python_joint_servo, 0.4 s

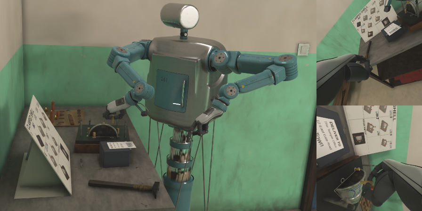R joints 95 -10 -114 68 71 -115 96, 464 -72 991, -32 -55 -77, 83 -55 5, 0, tips 18 35 106, 20 57 108, 6 43 63. L joints 33 97 -49 131 60 -37 33, 379 359 988, 0 0 -100, -95 30 0, 0, tips 33 -78 95, 29 -110 121, 5 -40 64. Torso joints 360. Base. Camera 1724 1169 1535, -76 -59 -26, -63 78 6
right.servo_j([1.652, -0.174, -1.984, 1.189, 1.245, -2.010, 1.683])
right.gripper.move(0.000)
right.move_thumb(0.018, 0.035, 0.106)
right.move_index(0.020, 0.057, 0.108)
right.move_middle(0.006, 0.043, 0.063)
left.servo_j([0.579, 1.691, -0.860, 2.280, 1.052, -0.640, 0.580])
left.gripper.move(0.000)
left.move_thumb(0.033, -0.078, 0.095)
left.move_index(0.029, -0.110, 0.121)
left.move_middle(0.005, -0.040, 0.064)
torso.move(0.360)
base.move(0.000, 0.000, 0.000)

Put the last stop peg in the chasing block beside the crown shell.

right.servo_j([1.444, -0.207, -1.960, 1.044, 1.036, -2.003, 1.654])
right.move_thumb(0.018, 0.039, 0.104)
right.move_index(0.019, 0.053, 0.107)
left.servo_j([0.578, 1.689, -0.862, 2.278, 1.048, -0.638, 0.580])
torso.move(0.361)
